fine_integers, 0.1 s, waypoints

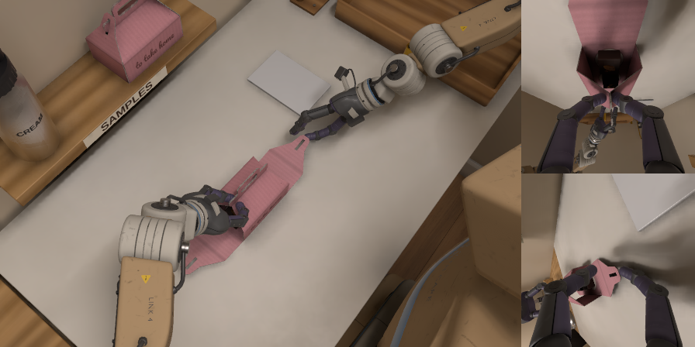R 478 -148 40, 46 61 -65, -37 -53 -76, 33, tips 0 -25 146, 0 25 147. L 463 81 89, 1 -65 -76, 100 2 0, 6, tips 0 13 145, 0 -10 145. Base. Camera 185 348 1003, 28 -34 -90, -75 -66 2
47778,-14776,3995,-21902,7008,-3552,3282,0,-2471,14626,0,2471,14676,46336,8064,8932,17964,18260,-6576,570,0,1252,14510,0,-978,14478,0,0,0

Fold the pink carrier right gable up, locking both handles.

48199,-13144,6183,-22140,6967,-3713,3203,0,-2473,14623,0,2402,14669,46271,8006,8649,18123,18260,-6612,37,0,1110,14345,0,-683,14429,36,35,-7
